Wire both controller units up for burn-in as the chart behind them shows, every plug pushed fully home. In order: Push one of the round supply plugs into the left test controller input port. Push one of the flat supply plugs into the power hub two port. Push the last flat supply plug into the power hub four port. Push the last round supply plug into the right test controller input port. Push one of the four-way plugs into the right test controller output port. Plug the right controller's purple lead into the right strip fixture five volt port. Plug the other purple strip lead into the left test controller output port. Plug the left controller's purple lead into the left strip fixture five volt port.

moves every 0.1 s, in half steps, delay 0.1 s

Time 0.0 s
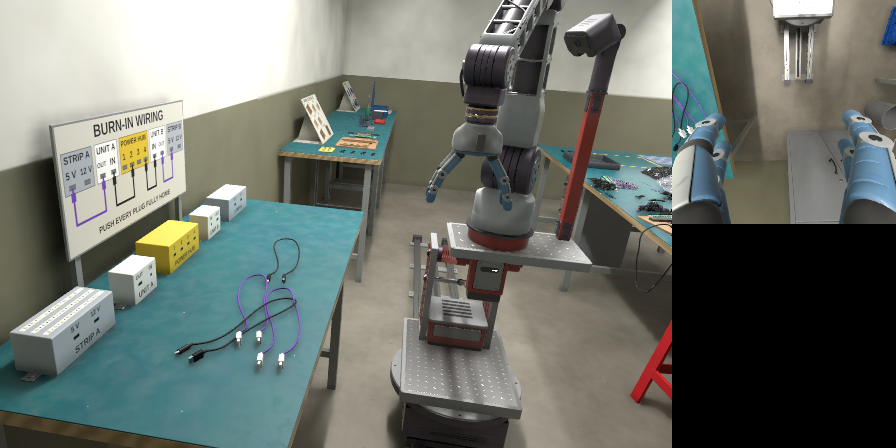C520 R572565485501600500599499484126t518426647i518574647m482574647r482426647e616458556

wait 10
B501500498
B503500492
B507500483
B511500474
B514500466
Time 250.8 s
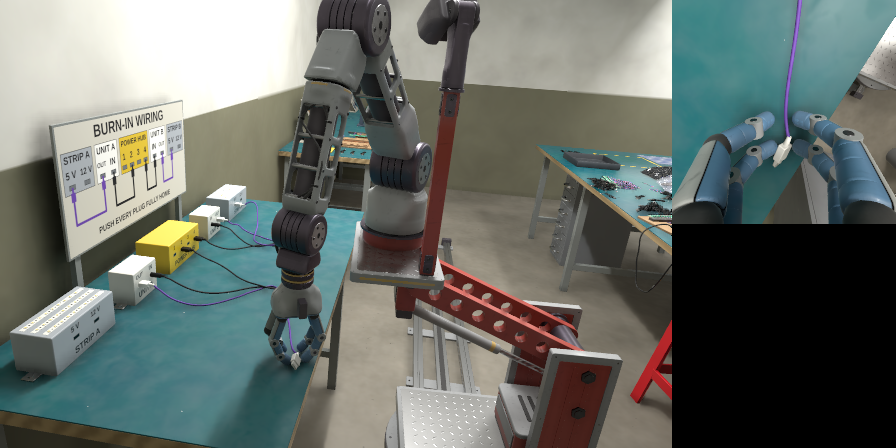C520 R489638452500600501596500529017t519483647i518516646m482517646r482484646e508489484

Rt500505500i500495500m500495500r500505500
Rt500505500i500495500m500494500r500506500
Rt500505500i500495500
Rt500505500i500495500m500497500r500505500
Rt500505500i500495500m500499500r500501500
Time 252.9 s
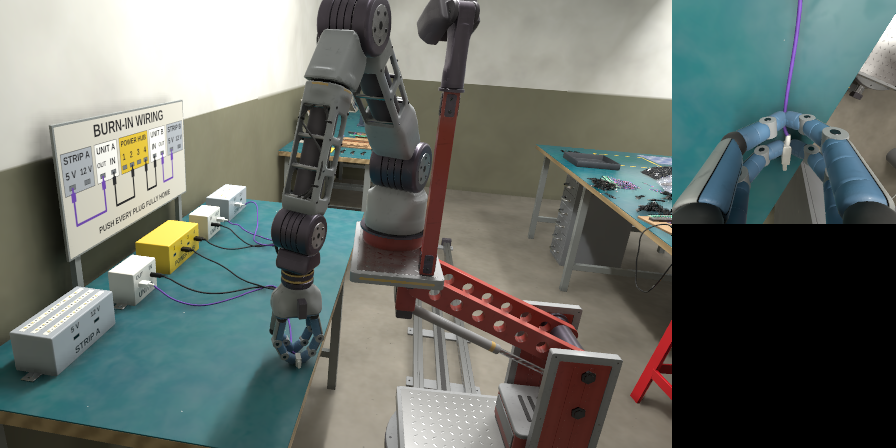C520 R489637452500600502596499528000t519497646i518506647m482512646r482493645e508488485

R429480509506534479500
R414492512507542473500
R412496511505544472500
R410500513501542472500
R412502511499542472500
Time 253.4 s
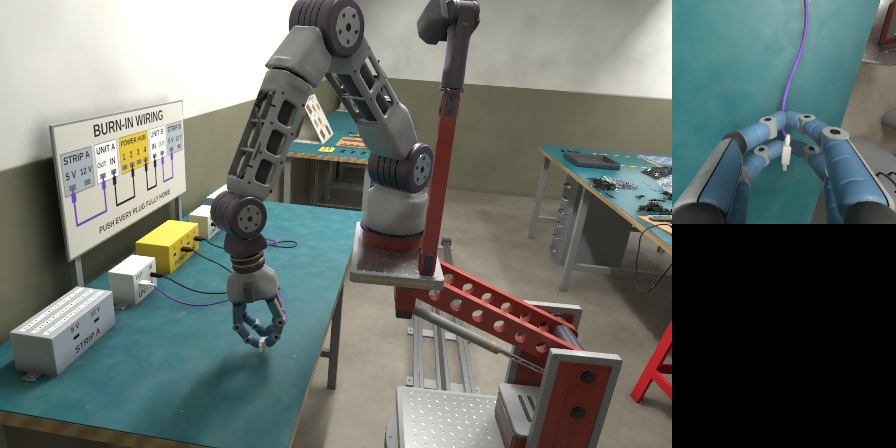C520 R474632454518598504598482502000t519497646i518506647m482512646r482493645e494491492

R419510510497540472500
R429518509497534474500
R455526508494520477500
R481528504494508483500
R496520500
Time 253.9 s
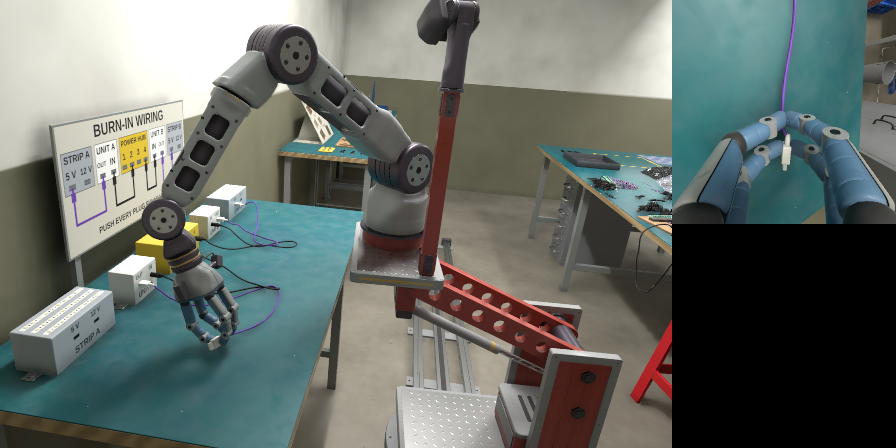C520 R453635456544589490584455469000t519497646i518506647m482512646r482493645e474505498

R500508500
hold
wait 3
Rt499526482i500461472m500463476r500534476
Rt499511492i500479487m500478489r500518489
Rt500492499i500502498m500498499r500497500
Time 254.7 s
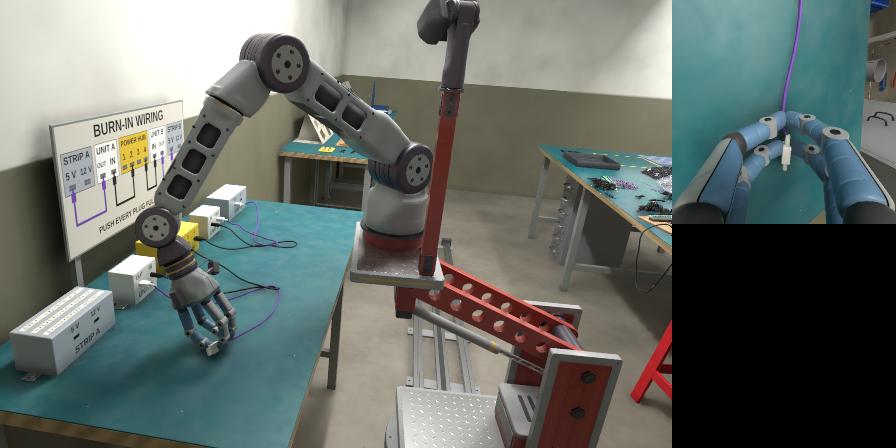C520 R453637456547588488582452469000t519497646i518506647m482512646r482493645e472508498

Rt500486500i500512500m500506501r500490501
Rt500487501i500512501m500507501r500490501
Rt500492501m500507501r500491501
Rm500502500r500495501
Rr500496501
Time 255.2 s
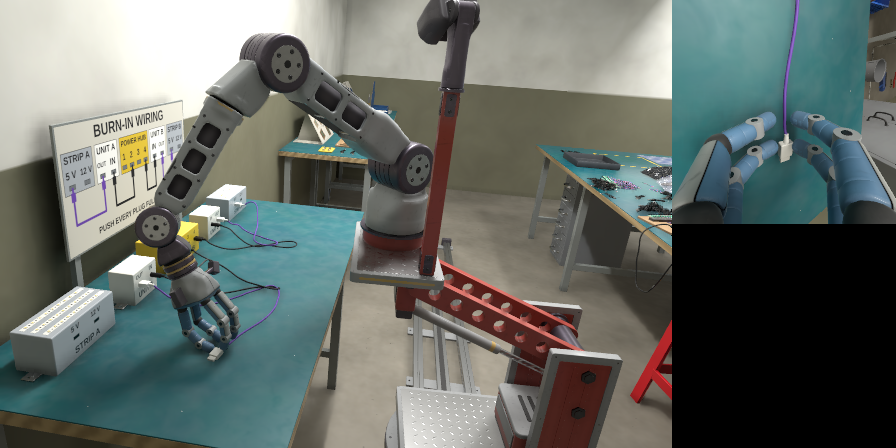C520 R453637456547588488582452470017t518484646i518516646m482518647r482484646e472508498

R498500500t500498501r500496501
R498498500502500504500
R496498502505500511500r500496502
R496498502508500519500
R494500501510500525500
